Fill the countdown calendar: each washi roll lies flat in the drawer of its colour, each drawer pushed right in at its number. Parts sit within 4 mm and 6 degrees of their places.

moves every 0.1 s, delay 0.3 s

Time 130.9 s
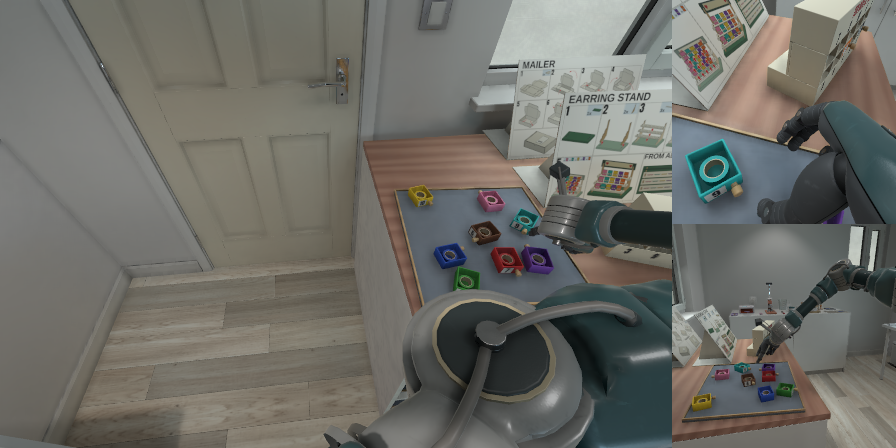C548 R625632362501587550600500499059t515510624i524584625m507584625r490540566l479539560e608539273 E450548

R452499527500493500500e493509529
R453499527500493500500e492512529
R454499528500493501500e489511532
R454499529500493500500e488510532
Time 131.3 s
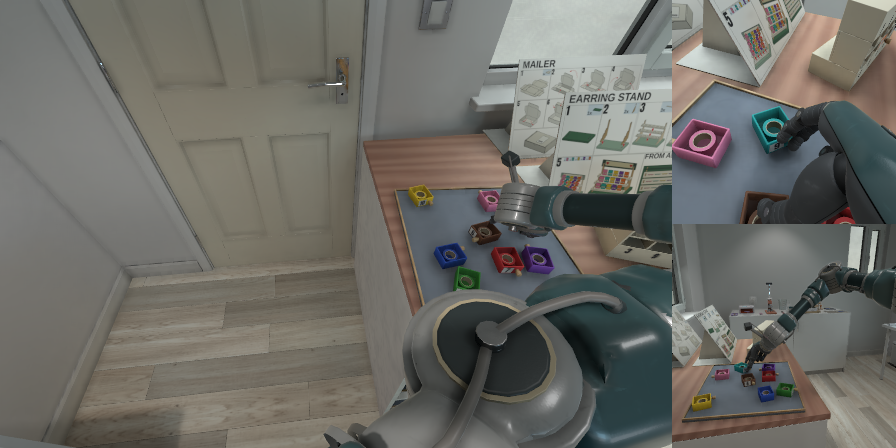C548 R605632373496587549600499509059t515510624i524584625m507584625r490540566l479539560e606541283 E450548

R455499530500493500500e485511534
R455499530501494500500e483510534
R456499530500494500500e481510534
R457499530500493500500e480510532
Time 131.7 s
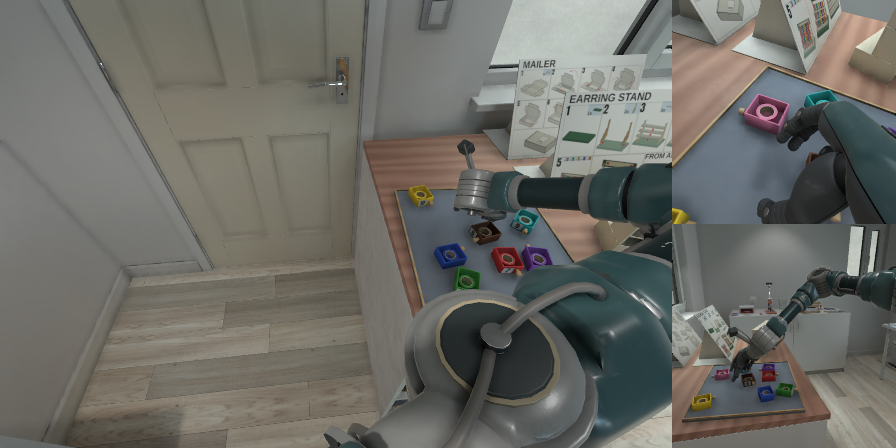C548 R585632385491587549598500519059t515510624i524584625m507584625r490540566l479539560e602546295 E450548

R465499525500494500500
R475499517501496500500
R487498508
hold
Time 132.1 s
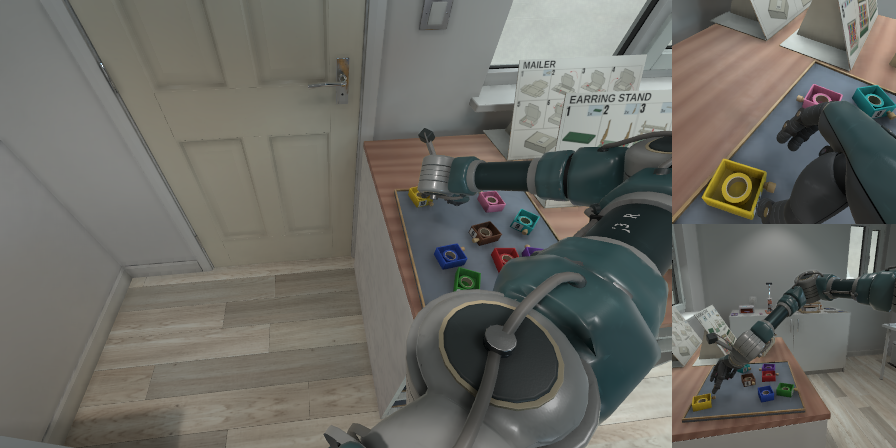C548 R567632398486587547596500528059t515510624i524584625m507584625r490540566l479539560e595550309 E450548

hold
hold
R500500499
R500501499
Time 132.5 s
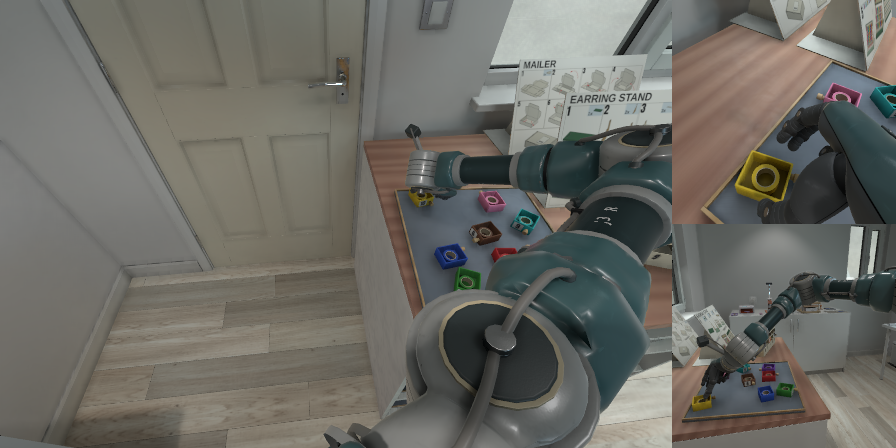C548 R562632401485587548595500530059t515510624i524584625m507584625r490540566l479539560e592551314 E450548

R501507499
R502513499
R502519499
R501520499500501500500t500504500i500497500m500498500
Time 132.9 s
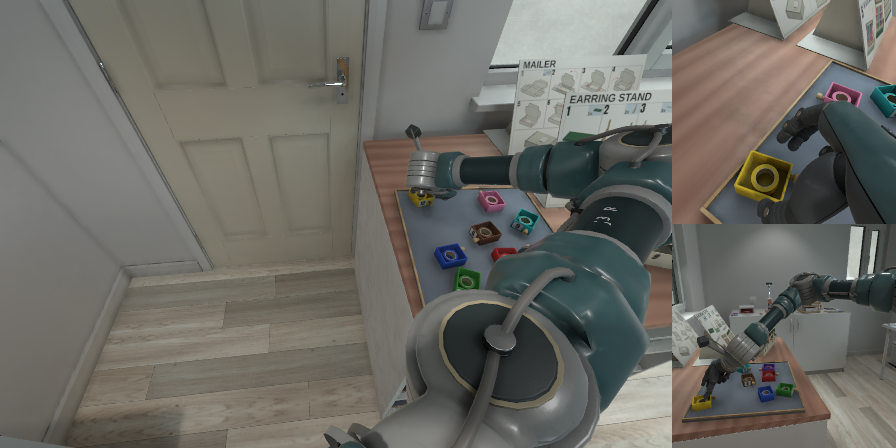C548 R563632401485587548595500530059t515510624i524584625m507584625r490540566l479539560e592551314 E450548

R500516499t500509500i500491500m500492500
R500511499t500502500i500499500m500499500
Rt501507500i500497500m499497500l500500499
Rt501514498i499494499m499494499r500500497l500500497
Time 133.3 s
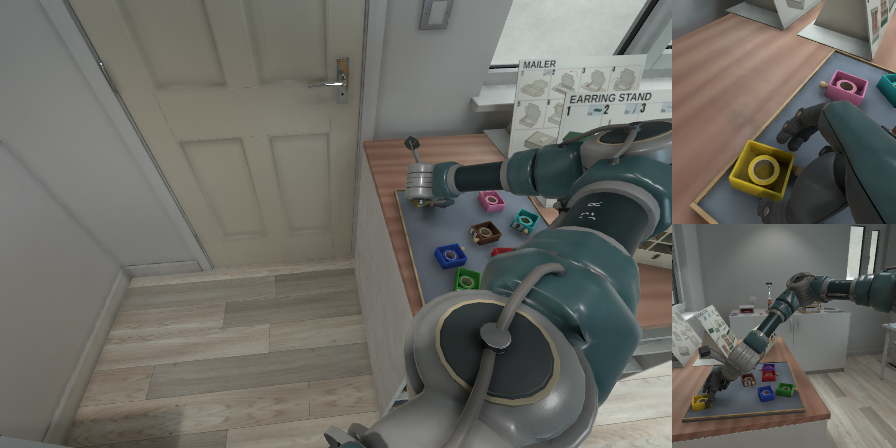C548 R563640401485587548596500529056t515512624i524582625m507582625r490540566l479539560e589552317 E450548

Rt502522496i499489499m499489498l501500497
Ri499490499r500500497
Rt501520496i499488499m500489498r500500497l501501498
Rl500500498
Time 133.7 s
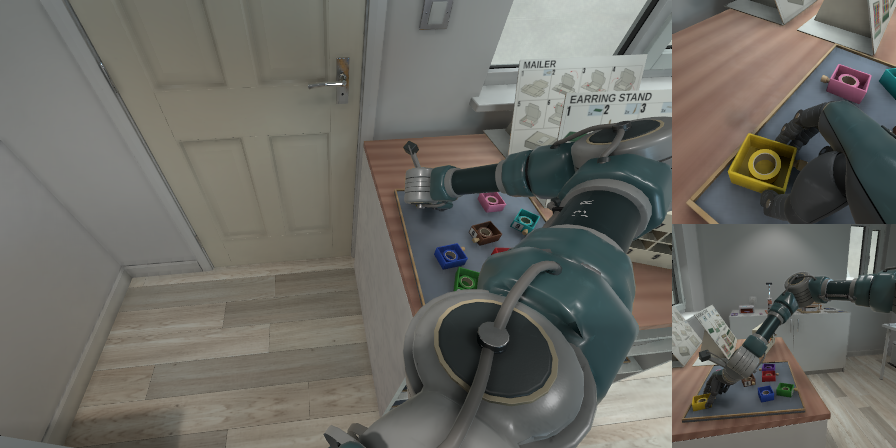C548 R563642401486587548596500529045t515519624i523578625m506578625r490540564l479539558e588552318 E450548

Rr500500497l500500498
Rt501521495r500500497l500500498
hold
Rr499501498l500501498
R500500498
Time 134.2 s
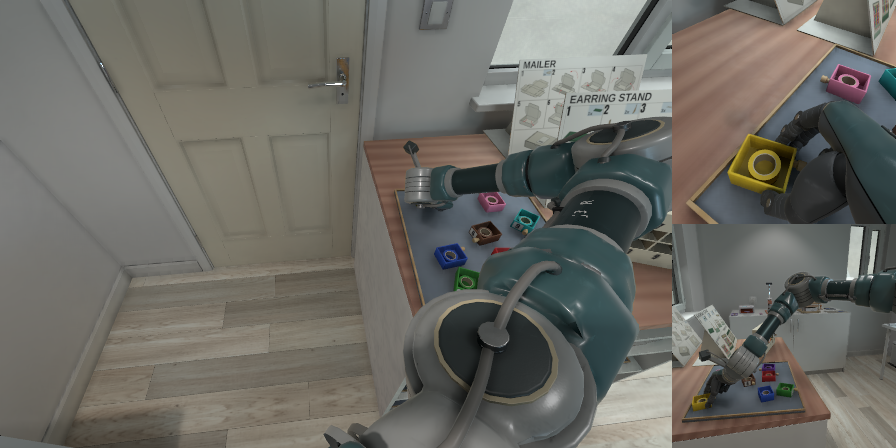C548 R563642401486587548596500529043t515519624i523577626m506577625r491540560l479540555e588552318 E450548

R501500498
R502500498r500501499l500501499
hold
hold
Rr500502499
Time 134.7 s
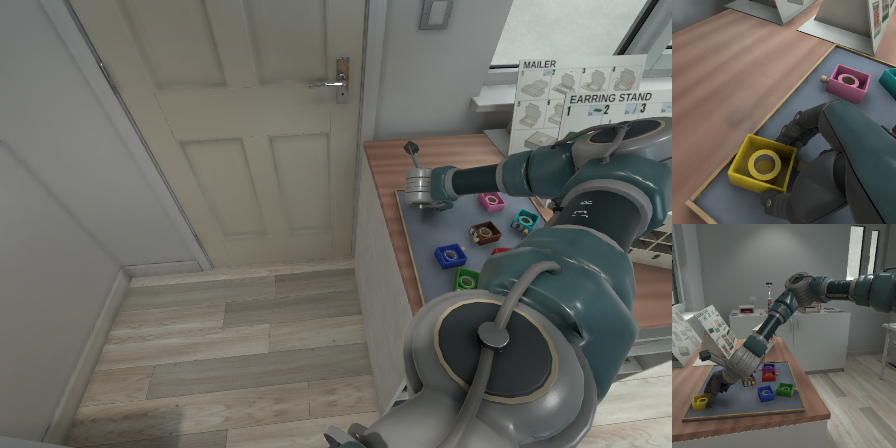C548 R564642401485587548596500529043t515519624i523577626m506577625r490541557l478541552e588552318 E450548

R500498499
R500494499
R500487499
R499478499
R500472495e511498487
R503474483500503500500e515499482
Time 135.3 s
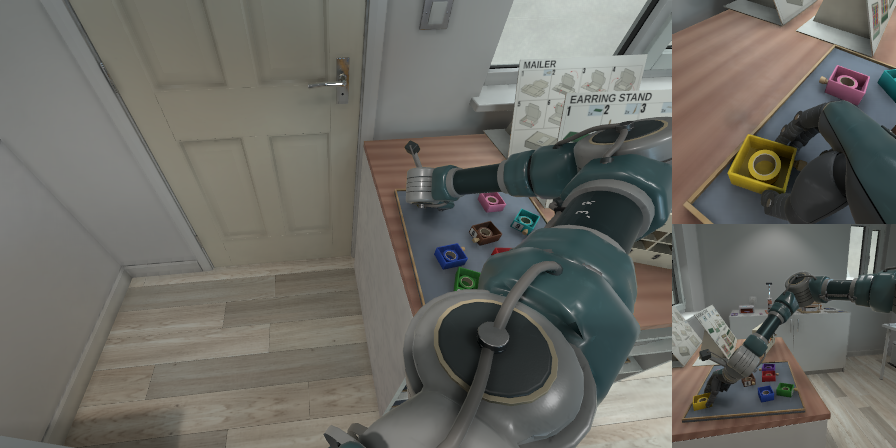C548 R564642401486587548596500529043t515519624i523577626m506577625r490543556l478542551e588552317 E450548

R507479469500506500500
R510486456500509500500
R512491448500510500500
R512492446500511500500
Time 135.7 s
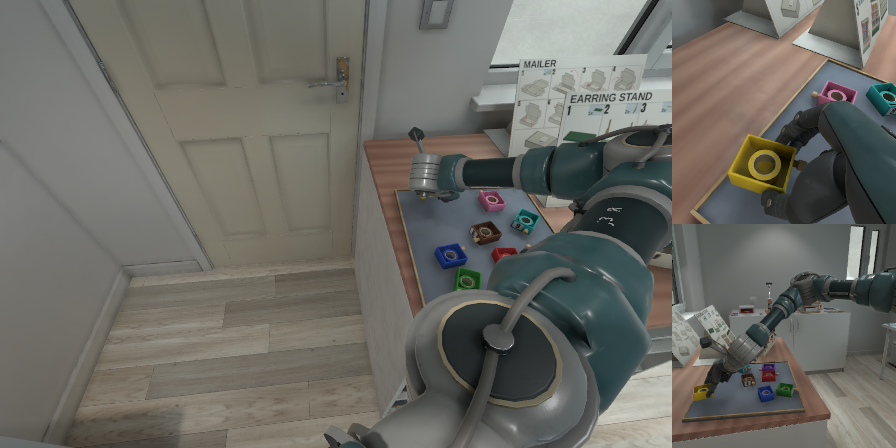C548 R565632398486587548596500528043t515519624i523577626m506577625r490543556l478542551e593551311 E450548

R512492446500511500500e515493471
R513493445500511500500e514495469
R512493448500511500500
R510494457500509500500
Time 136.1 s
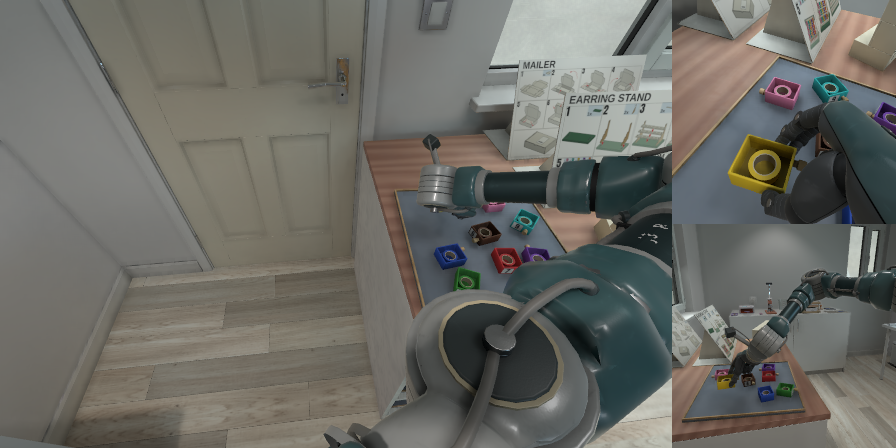C548 R569627379493587549599500514043t515519624i523577626m506577625r490543556l478542551e600548301 E450548

R506496468500506500500
R503499483500503500500
hold
hold
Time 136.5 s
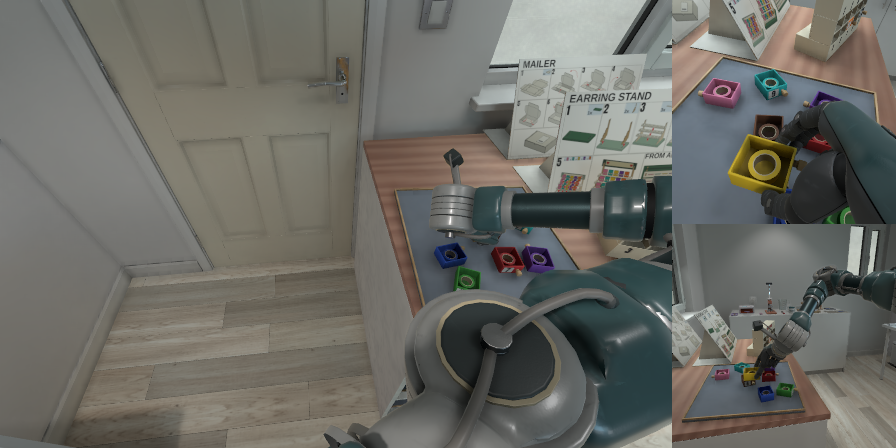C548 R575623358500586550600500499043t515519624i523577626m506577625r490543556l478542551e605544289 E450548

hold
hold
hold
hold
